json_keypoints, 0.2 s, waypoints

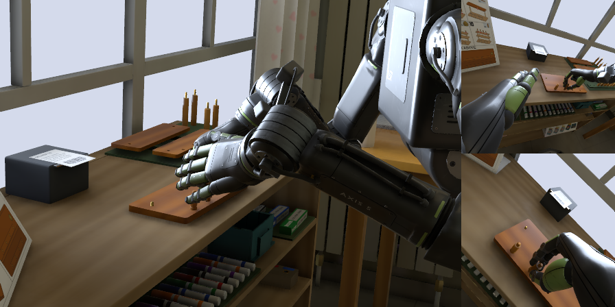R 402 -100 43, 4 5 -100, 99 -9 4, 4, tips 15 39 124, 24 58 125, 6 56 125, -10 43 56, -22 42 51. L 336 203 157, -34 -75 -57, -93 37 7, 30, tips 56 -104 75, 26 -144 96, 5 -154 102, -17 -144 97, -39 -121 88. Base. Camera 372 1247 469, 0 -97 -26, -100 -1 6
{"right": {"points": [397.1, -106.3, 163.0, 390.7, -99.4, 42.8, 414.2, -101.6, 43.8], "thumb": [15.0, 38.6, 123.9], "index": [24.3, 57.9, 125.0], "middle": [6.2, 56.5, 125.1], "ring": [-10.1, 42.5, 56.2], "little": [-21.9, 41.9, 51.2]}, "left": {"points": [377.4, 292.4, 226.0, 313.4, 212.1, 159.1, 359.5, 193.6, 155.7], "thumb": [55.6, -103.8, 74.5], "index": [26.5, -143.8, 96.4], "middle": [4.7, -153.5, 102.2], "ring": [-17.2, -144.4, 97.2], "little": [-39.3, -120.6, 88.2]}, "base": [0.0, 0.0, 0.000]}

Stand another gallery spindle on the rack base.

{"right": {"points": [397.5, -106.6, 162.4, 392.1, -99.2, 42.3, 412.0, -101.1, 42.9], "thumb": [16.7, 48.3, 120.6], "index": [22.7, 51.1, 122.6], "middle": [6.0, 52.8, 123.3], "ring": [-10.5, 42.1, 56.6], "little": [-21.3, 41.2, 51.5]}, "left": {"points": [377.3, 292.4, 226.1, 313.5, 212.1, 159.1, 359.4, 193.8, 155.7], "thumb": [55.7, -103.8, 75.0], "index": [26.4, -142.8, 96.9], "middle": [4.8, -153.6, 102.1], "ring": [-17.2, -144.5, 97.1], "little": [-39.9, -123.0, 85.0]}, "base": [0.0, 0.1, 0.000]}
